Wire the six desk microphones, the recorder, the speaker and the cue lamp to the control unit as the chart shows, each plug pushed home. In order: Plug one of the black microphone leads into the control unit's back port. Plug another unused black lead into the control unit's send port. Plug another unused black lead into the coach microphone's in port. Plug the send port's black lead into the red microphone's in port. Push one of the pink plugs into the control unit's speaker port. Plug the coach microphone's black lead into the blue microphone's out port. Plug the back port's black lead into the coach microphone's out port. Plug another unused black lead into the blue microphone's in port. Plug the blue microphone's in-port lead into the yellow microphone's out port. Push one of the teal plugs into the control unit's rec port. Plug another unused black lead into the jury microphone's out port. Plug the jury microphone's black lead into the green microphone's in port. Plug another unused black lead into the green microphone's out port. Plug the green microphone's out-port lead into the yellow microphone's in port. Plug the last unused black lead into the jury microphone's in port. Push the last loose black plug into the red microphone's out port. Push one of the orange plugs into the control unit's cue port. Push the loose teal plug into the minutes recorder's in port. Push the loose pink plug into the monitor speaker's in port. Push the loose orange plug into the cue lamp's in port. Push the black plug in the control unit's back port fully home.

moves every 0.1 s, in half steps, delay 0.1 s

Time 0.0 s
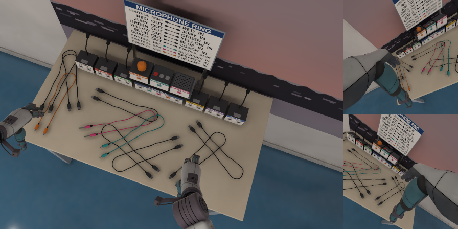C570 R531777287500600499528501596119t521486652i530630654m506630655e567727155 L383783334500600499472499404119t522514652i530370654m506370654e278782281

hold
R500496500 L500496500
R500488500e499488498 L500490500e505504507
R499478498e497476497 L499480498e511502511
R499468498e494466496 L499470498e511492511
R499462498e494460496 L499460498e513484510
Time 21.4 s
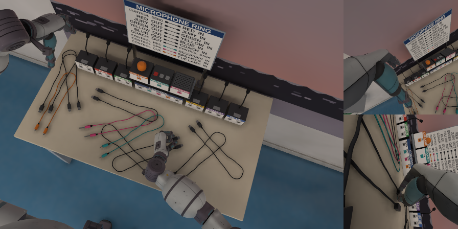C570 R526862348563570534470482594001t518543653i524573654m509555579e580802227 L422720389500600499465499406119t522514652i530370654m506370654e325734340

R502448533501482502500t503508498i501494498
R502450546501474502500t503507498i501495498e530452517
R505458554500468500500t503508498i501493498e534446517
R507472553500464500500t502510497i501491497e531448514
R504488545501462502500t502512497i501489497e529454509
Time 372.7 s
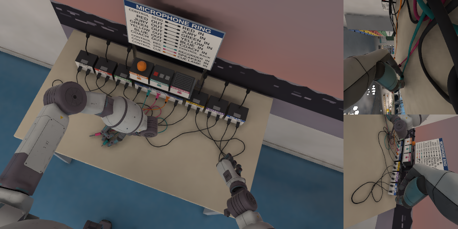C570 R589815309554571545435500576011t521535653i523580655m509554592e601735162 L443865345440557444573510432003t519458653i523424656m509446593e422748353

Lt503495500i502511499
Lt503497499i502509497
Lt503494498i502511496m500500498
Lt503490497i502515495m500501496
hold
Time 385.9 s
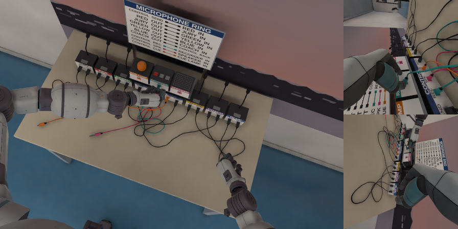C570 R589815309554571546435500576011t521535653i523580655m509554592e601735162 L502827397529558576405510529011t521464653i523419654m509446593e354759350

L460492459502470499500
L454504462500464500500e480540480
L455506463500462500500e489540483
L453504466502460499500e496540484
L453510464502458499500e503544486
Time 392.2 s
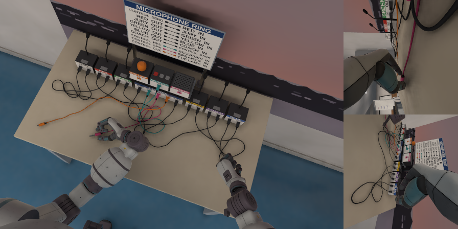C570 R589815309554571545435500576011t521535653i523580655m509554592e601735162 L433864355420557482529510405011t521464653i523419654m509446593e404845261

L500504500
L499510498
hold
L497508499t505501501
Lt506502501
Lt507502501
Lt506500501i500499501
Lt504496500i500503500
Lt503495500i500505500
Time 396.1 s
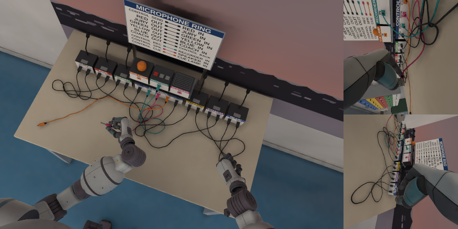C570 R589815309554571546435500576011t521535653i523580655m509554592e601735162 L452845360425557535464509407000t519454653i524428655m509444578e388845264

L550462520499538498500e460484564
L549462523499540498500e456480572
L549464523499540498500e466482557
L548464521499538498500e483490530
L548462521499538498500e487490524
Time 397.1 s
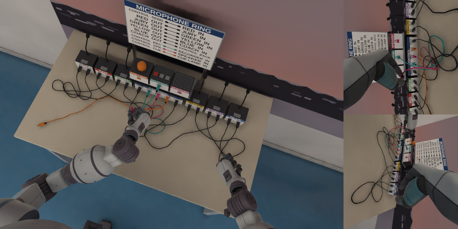C570 R589815309554571545435500576011t521535653i523580655m509554592e601735162 L480826371465557574413510452000t519454653i524428655m509444578e376837287

L563496504499538498500
L565500504499540498500
L566500506499540498500
L566500506499540498500
L566502506499540498500
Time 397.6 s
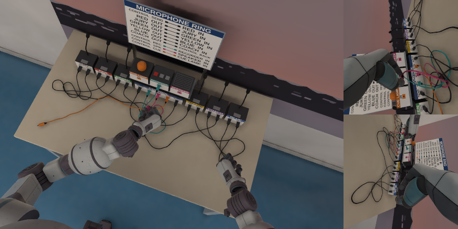C570 R589815309554571545435500576011t521535653i523580655m509554592e601735162 L498825372492557582402510484000t519454653i524428655m509444578e374831299

L564502506499540498500
L564500506498540501500
L562502511498538501500
L557504515497534499500
L545512524497528499500
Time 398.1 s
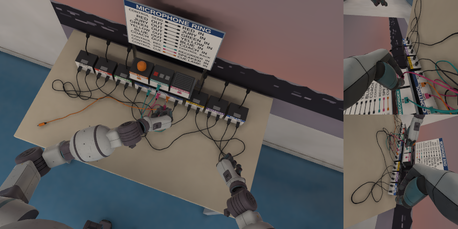C570 R589815309554571545435500576011t521535653i523580655m509554592e601735162 L516826374519557580402509517000t519454653i524428655m509444578e374820314

L536514534499520498500
L527516539499514498500
L524516536497512499500
L517512530
L511510519500506500500
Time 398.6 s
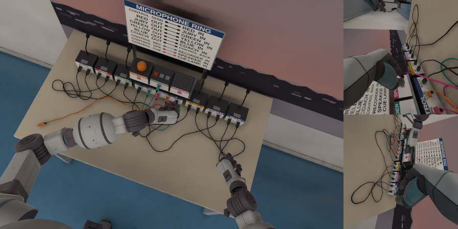C570 R589815309554571545435500576011t521535653i523580655m509554592e601735162 L525830381531557576406510531000t519454653i524428655m509444578e376813323

L506506511t504485495i502515495
Lt504490497i501510497
Lt504491498i501509498
hold
hold
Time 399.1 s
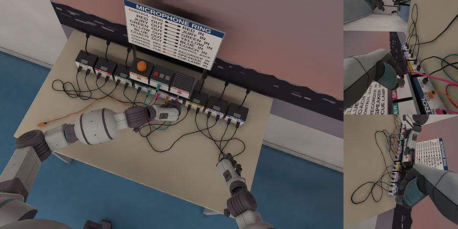C570 R589815309554571545435500576011t521535653i523580655m509554592e601735162 L526831383533557575406510533000t520455653i524427656m509444578e376811325

Lt502490497
Li502510497
L503500501498500501500t502487496i502513496
L504502505494498502500i502513495
L504502505494498502500
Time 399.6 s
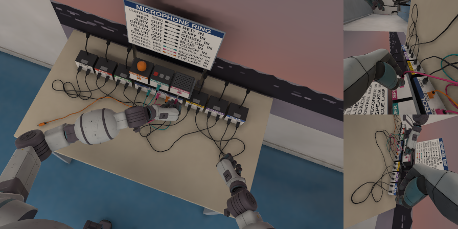C570 R589815309554571545435500576011t521535653i523580655m509554592e601735162 L526831383532558575406510533000t520455653i524428656m509444578e377811325

L504502505494498502500
hold
hold
hold
L503500503502496499500
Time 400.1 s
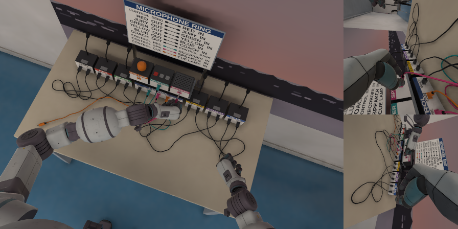C570 R589815309554571545435500576011t521535653i523580655m509554592e601735162 L526831384531561573406510532000t520455653i524428655m509444578e378810326

L505500507502492499500
L508502510502492499500t503485496i502514496
L506500515t503486496i502512496
L505500513t502487496
L503500509i502513496
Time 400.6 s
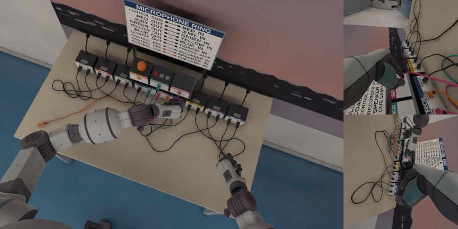C570 R589815309554571546435500576011t521535653i523580655m509554592e601735162 L528831387528560575404510528000t520455653i524427655m509444578e381812325

L502500506
hold
hold
hold
hold
L501500504t503484495i502516495
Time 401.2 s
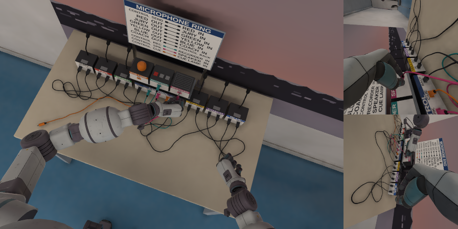C570 R589815309554571545435500576011t521535653i523580655m509554592e601735162 L528831388528560575404510528000t520455653i524427656m509444578e381812325

L503500509i502517494
L505500513t503483494
L506500517t503482494i503518494
L508502521t503478492i504521492
L508504523t503475490i504524490
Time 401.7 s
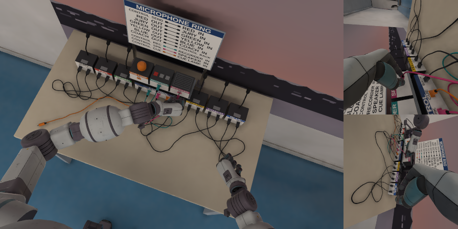C570 R589815309554571546435500576011t521535653i523580655m509554592e601735162 L529831390528560575404510528000t520455653i524428655m509444578e383810326

L506502523t504471489i505527489
L508504527t504468486i506529487
L509504531t504465484i506531485
L508506527t505466485i507533484
L505504519
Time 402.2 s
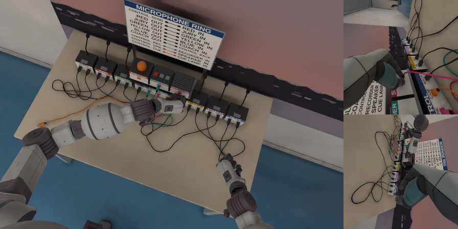C570 R589815309554571546435500576011t521535653i523580655m509554592e601735162 L530831393528560575404510528000t520455653i524429655m509444578e384809328

Li506532485
hold
hold
L502504510t504468487i505530486
L500504504t504472489i505527488
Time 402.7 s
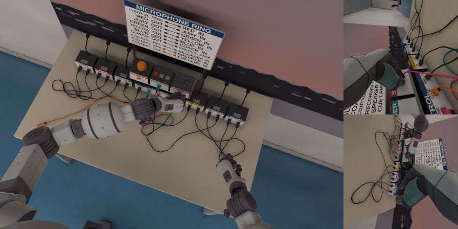C570 R589815309554571546435500576011t521535653i523580655m509554592e601735162 L530831393528560575404510528000t521455653i525430655m509444578e384809328

L497504499t503474491i503524490
L496504495t504476491i504522491
L498502494t504478492i504521492
Lt504481494i503519493
Lt504480493i502520492
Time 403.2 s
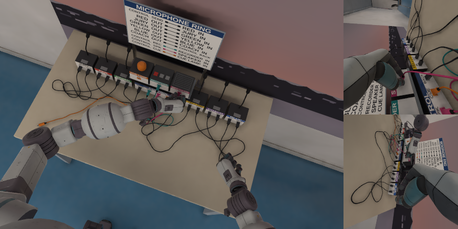C570 R589815309554571545435500576011t521535653i523580655m509554592e601735162 L530832393528559575404510527000t519455653i524429655m509444578e384810327

hold
L500500500i503519493
hold
hold
hold
L500500500
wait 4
Lt506478492i504522491e494484513
Lt505484495i503516494e486460533
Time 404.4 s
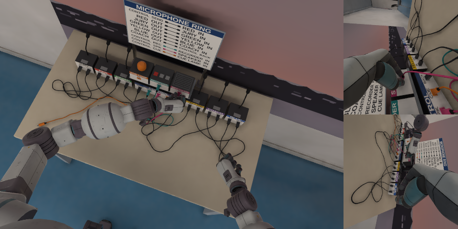C570 R589815309554571545435500576011t521535653i523580655m509554592e601735162 L530832393528560575404510528000t519455653i524429655m509444578e383808328

Lt505482494i503518493e481442547
L500500500t505484495i503516494e484438549
Le488436547
L502498499t505482494i503518493e491434544
Lt504482494e492434543
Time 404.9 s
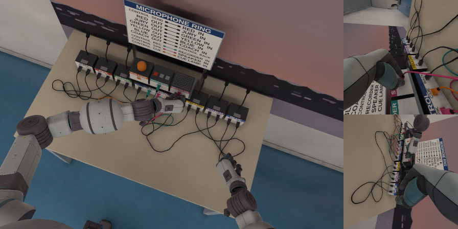C570 R589815309554571545435500576011t521535653i523580655m509554592e601735162 L530832393527559576404510527000t520455653i525429655m509444578e380793340

Lt504484495i502516494e496434540
Lt504482494i503517494e499434537
L500498500t504483495i502516495e502432533
Li503516495e505434532
Lt504480494i503520493e508434529
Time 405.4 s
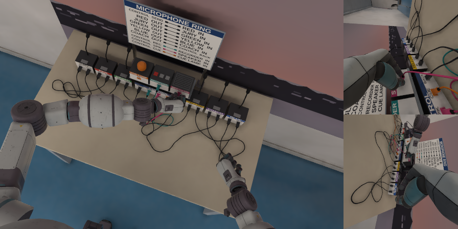C570 R589815309554571545435500576011t521535653i523580655m509554592e601735162 L530832393528559576404510527000t520455653i524429655m509444578e380777348

Lt505476492i504523491e510434528
L501498502t504483495i503516494e513434525
Lt504480493i503519493e515436524
L503498501t504482494i503517493e518436521
Lt504480493i503519493e520436518
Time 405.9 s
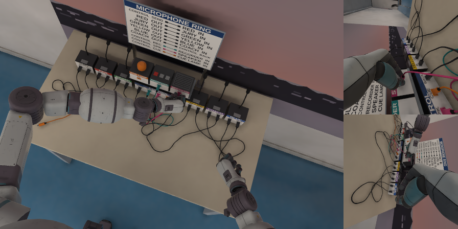C570 R589815309554571545435500576011t521535653i523580655m509554592e601735162 L530832393528560575404510527000t520455654i524429655m509444578e383761355

Lt504481494i503517494e523436517
L500498500500500500500t503487496i502512496e522442513
Lt501496499i501504499e514464508
L501500497t500501500i500500499
Li500499500
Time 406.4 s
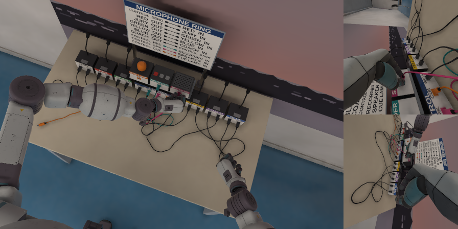C570 R589815309554571545435500576011t521535653i523580655m509554592e601735162 L530831393528559575404510527000t521457654i524429655m509444578e387751357

Lt500500499
Lt500500499i500499500
Lt500503500i499497500
Lt501507500i499493500m500500502
Lt501508500i499493500m500502509
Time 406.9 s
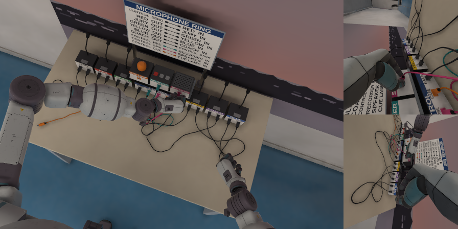C570 R589815309554571545435500576011t521535653i523580655m509554592e601735162 L530832393528560575404510527007t520461654i524424655m509444579e387751357

Lt501504500m500501506
Lm499501509
Lt501499500m499500506
Lt500499500m500500506
L500498500t500499500
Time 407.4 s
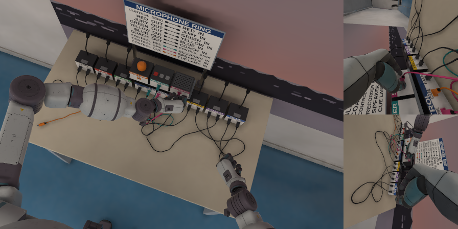C570 R589815309554571545435500576011t521535653i523580655m509554592e601735162 L530832393528560575404510527012t521465653i523419655m508446591e387751357

L499494498
L497484492
L492476484500502500500
L478470474500506500500
L458472466500512500500
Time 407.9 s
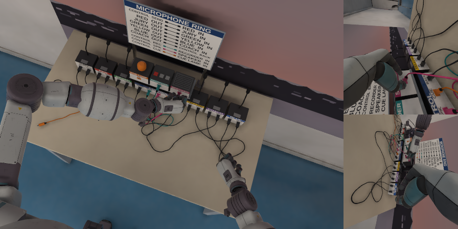C570 R589815309554571546435500576011t521535653i523580655m509554592e601735162 L528827389529560575405510529011t521464653i523419655m509446592e384747358

L428480473500520500500e416472497
L408492481500530500500e394476490
L391502489500536500500
L386508491498540501500
L384510492498540501500
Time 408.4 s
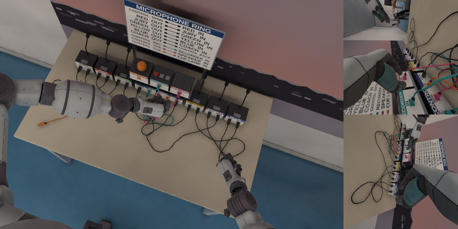C570 R589815309554571546435500576011t521535653i523580655m509554592e601735162 L505825383547559565416510553011t521464653i523419655m509446592e357743354

L384508492498540501500
L384510492498542501500
L387510495500542500500e412508458
L387510495500542500500e426508461
L387510495499540503500e438502465
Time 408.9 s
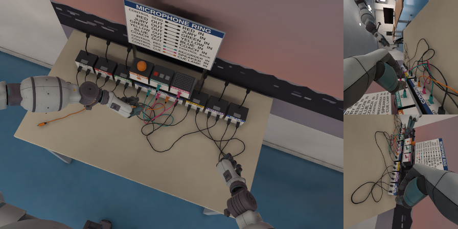C570 R589815309554571546435500576011t521535653i523580655m509554592e601735162 L477826380568558544440510579011t521464653i523419655m509446592e332744343

L387510495499540503500e449496472
L387510495498542501500e461494476
L389510494498542501500
L390506496499540503500
L389512494499540503500
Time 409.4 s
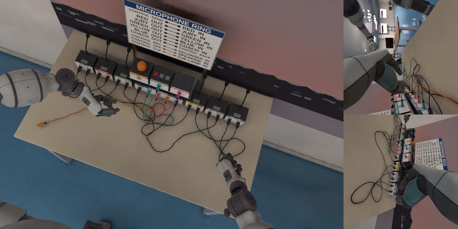C570 R589815309554571546435500576011t521535653i523580655m509554592e601734162 L449828377579558518471510595011t521464653i523419655m509446592e321743337

L389510494499542503500
L392508495499542503500e496492500
L394508494499542503500e501492502
L394508494498542501500e503494503
L394508494500542500500
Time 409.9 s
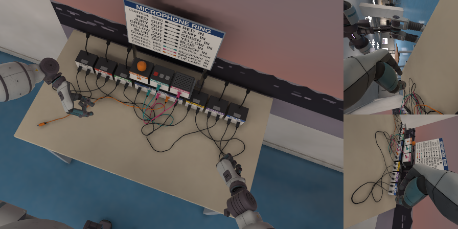C570 R589815309554571546435500576011t521535653i523580655m509554592e601735162 L420830374581558489507510599011t521464653i523419655m509446592e318742335

L393510493499542503500
L397510493499542503500e509494507
L409508495499542503500e518488515
L424508496499542503500e526492518
L447508500501542502500e534498524
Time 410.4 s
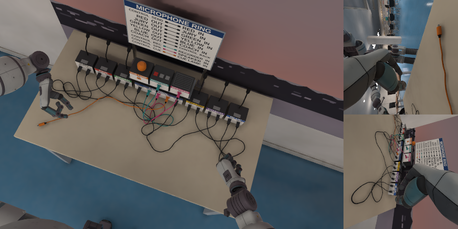C570 R589815309554571545435500576011t521535653i523580655m509554592e601735162 L395832371572558461541510591011t521464653i523419655m509446592e321741337

L467510502501542502500
L479512501499542503500
L484510504499542503500
L486510503501542502500
L488510502501542502500e546496526
